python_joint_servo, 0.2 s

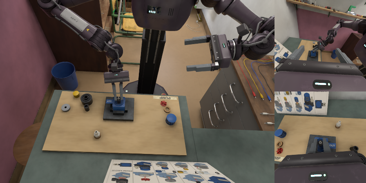R joints 57 67 -83 130 -30 -48 -77, 480 -153 123, 68 18 -71, 26 -97 0, 18. L joints 47 60 -25 113 -62 40 -112, 447 96 393, -1 -96 -29, -99 -2 10, 110. Torso joints 804. Base. Camera 910 -61 783, -59 -1 -81, -10 99 6
right.servo_j([0.989, 1.174, -1.446, 2.268, -0.518, -0.844, -1.343])
right.gripper.move(0.018)
left.servo_j([0.819, 1.051, -0.435, 1.974, -1.087, 0.705, -1.951])
left.gripper.move(0.110)
torso.move(0.804)
base.move(0.000, 0.000, 0.000)

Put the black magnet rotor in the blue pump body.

right.servo_j([0.964, 1.171, -1.473, 2.248, -0.434, -0.847, -1.410])
right.gripper.move(0.012)
